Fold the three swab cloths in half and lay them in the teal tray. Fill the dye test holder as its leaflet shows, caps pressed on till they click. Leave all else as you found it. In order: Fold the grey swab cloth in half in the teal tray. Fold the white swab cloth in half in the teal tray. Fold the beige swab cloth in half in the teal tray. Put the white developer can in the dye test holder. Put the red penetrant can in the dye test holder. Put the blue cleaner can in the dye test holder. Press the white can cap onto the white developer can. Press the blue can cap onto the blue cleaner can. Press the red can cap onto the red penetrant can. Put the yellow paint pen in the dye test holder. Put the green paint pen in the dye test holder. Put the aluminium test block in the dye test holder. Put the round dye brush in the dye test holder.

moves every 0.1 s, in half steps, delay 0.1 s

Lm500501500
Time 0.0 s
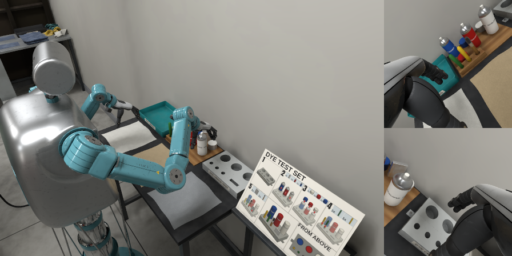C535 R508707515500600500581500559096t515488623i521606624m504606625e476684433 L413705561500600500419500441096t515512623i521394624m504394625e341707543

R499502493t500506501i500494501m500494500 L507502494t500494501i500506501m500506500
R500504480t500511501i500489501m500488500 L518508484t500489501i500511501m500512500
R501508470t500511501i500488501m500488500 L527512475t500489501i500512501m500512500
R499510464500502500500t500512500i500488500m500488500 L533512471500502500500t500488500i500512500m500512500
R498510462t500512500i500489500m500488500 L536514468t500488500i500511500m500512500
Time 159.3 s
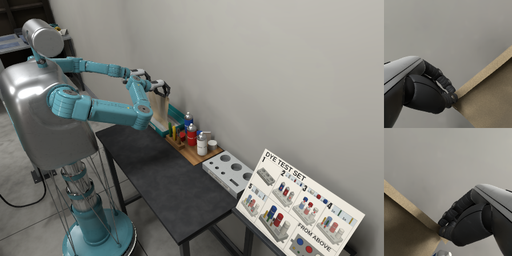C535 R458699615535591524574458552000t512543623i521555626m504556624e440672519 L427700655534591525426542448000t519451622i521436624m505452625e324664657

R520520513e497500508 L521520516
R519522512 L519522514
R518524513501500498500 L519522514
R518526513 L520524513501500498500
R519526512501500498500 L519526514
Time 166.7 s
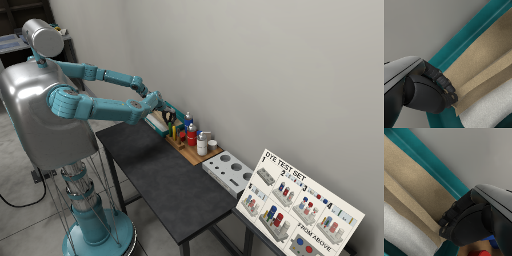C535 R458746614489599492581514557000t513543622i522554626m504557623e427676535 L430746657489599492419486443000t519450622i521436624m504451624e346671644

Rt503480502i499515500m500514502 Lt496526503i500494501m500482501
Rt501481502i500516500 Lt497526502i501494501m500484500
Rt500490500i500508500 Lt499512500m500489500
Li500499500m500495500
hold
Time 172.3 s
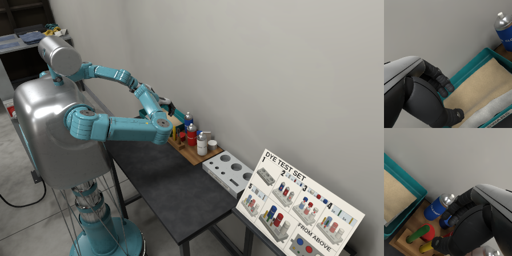C535 R460713585506600505582493557034t515522624i521571626m504571625e463681501 L430713626506600504419507442033t515477624i521429625m504429625e342669644

Re512524511 Le508524509
Re512524511 Le508524509
Re510524513 Le508524509
Re510524513 Le508524509
R500500500e512522514 Le510524507
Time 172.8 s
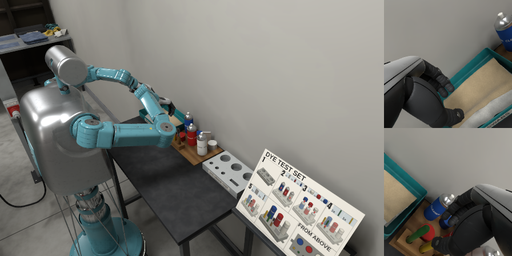C535 R460713584506600504582493557034t515522624i521571626m504571625e466688504 L430713626506600504419507442033t515477624i521429625m504429625e343676646

Re512522514 Le511524508
R500502500e509522514 Le511522508
Re508518513 L500502500e508518506
Re506512509 L500502500e506512505
Re505508506 Le505510504
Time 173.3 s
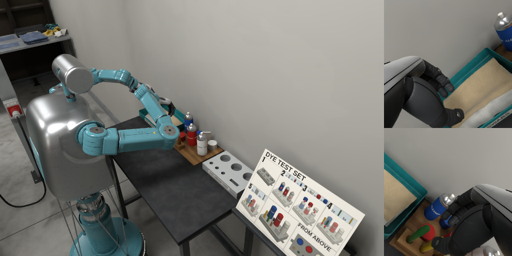C535 R460713584506600504582493557034t515522624i521571626m504571625e469693507 L430713626506600504419507442033t515477624i521429625m504429625e346681648

R500502500
hold
hold
hold
hold
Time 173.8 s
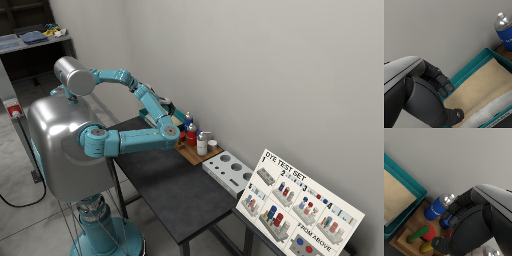C535 R459713584506600504582493557034t515522624i521571626m504571625e469693508 L430713626506600504419507442033t515477624i521429625m504429625e346682648

E497498
E479489
E451473
E425459
E416454
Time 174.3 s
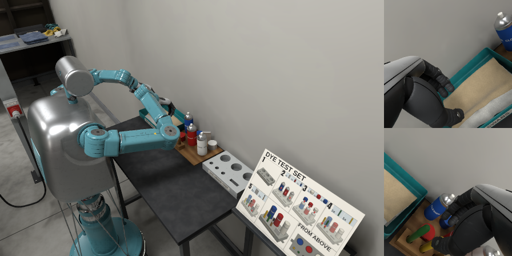C535 R459713584506600504582493557034t515522624i521571626m504571625e469693508 L430713626506600504419507442033t515477624i521429625m504429625e346682648

E429462
hold
hold
hold
hold
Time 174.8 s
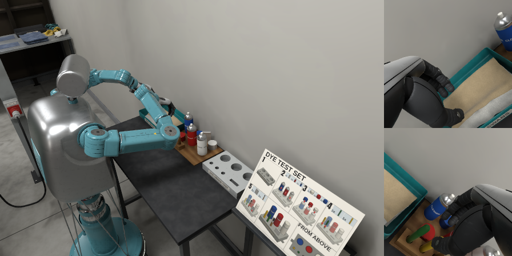C535 R460713584506600504582493557034t515522624i521571626m504571625e469693508 L430713626506600504419507442033t515477624i521429625m504429625e346682648

hold
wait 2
R512500492t500496500i500504500m500505500e509490488 L496500501
R526500485t500490500i500510500m500510500e518480473 L491500502
R535498479500502502500t500485500i500515500m500515500e518484467 L487500501500502498500
R539498474t500485500i500515500m500514500 L483500502
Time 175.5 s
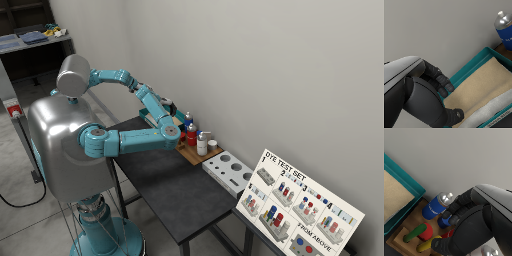C535 R463713582506600504582493557046t515516624i521577626m504578625e472691503 L429713626506600504419507442033t515477624i521429625m504429625e344682649

R543498473500502502500 L481500504502502498500
R548500470498502502500 L481500504
R552500469498502502500m500502500 L481498504500502498500
R553500467497502503500 L479498503
R555498465497504503500 L478498505500502498500
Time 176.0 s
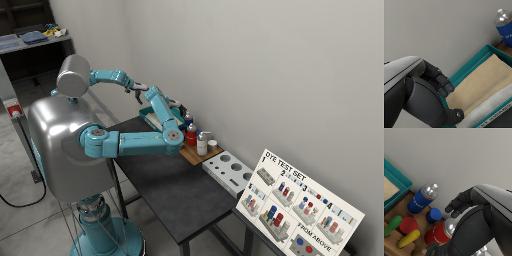C535 R476713574504600503583496556071t515504624i521590626m504589625e475690492 L424713627508600505418510444033t515477624i521429625m504429625e338682650

R557498466 L478500505502504498500
R557500466500502502500 L478500505
R557498464500502502500e506490456 L476498505500502498500
R555498465498504502500 L477498503500502498500
R553498467 L479500503
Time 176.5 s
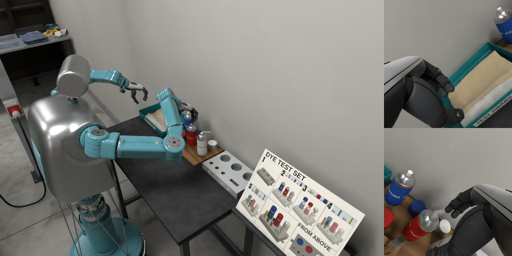C535 R491712565501600501584498554071t515504624i521590626m504590625e477689481 L418713629510599506417512446033t515477624i521429625m504429625e330682650

R550504468500504502500 L480500506500502500500
R548508470500504502500 L481500504500502498500
R541512472500504500500 L481500504500502498500
R534518477500506500500 L483498504500502498500
R529522480500506500500 L487498503
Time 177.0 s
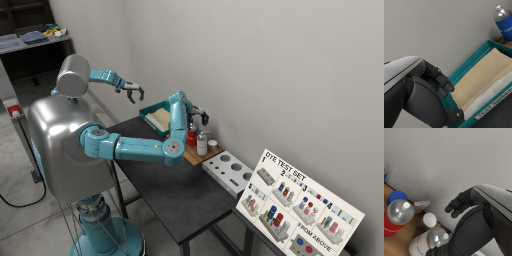C535 R503714557500600500586500550071t515504624i521590626m504590625e476690474 L412712630511599507416513448033t515477624i521429625m504429625e322681650

R524520483500506500500 L489500504502502500500
R515512489
L498500500500500500500
hold
L500500500
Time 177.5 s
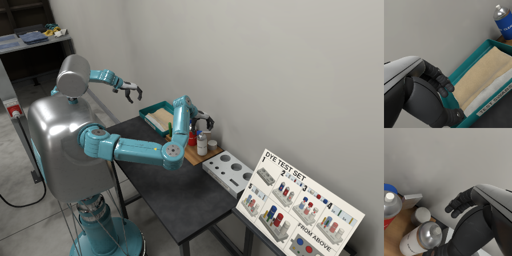C535 R507718554500600500588500547071t515504624i521590626m504590625e476691472 L411712630512599507415514449033t515477624i521429625m504429625e321681649

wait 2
R500510502
R498520502498500500500
R498528502
R498530502
R500536500
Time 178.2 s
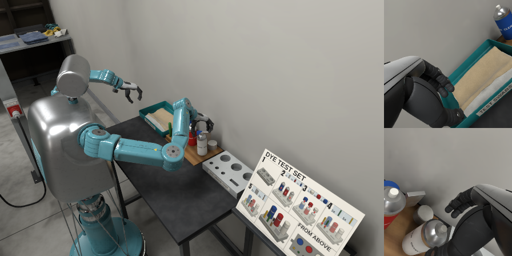C535 R507723554500600499588500547071t515504624i521590626m504590625e476693472 L411712630512599507415514449033t515477624i521429625m504429625e321681649

R500536500
R500536500
R500534500
R500530500
R500524500
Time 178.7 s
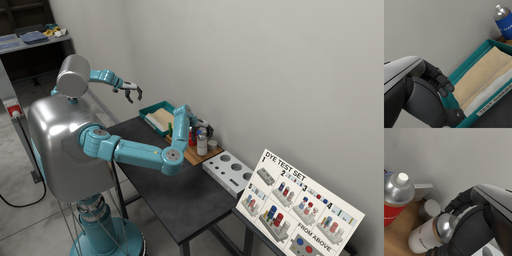C535 R507732554500600499588500547071t515504624i521590626m504590625e474697471 L411712630512599507415514449033t515477624i521429625m504429625e321681649

R500512500
hold
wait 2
Rt500507500i500496500m500495500
hold
Ri500496500m500495500
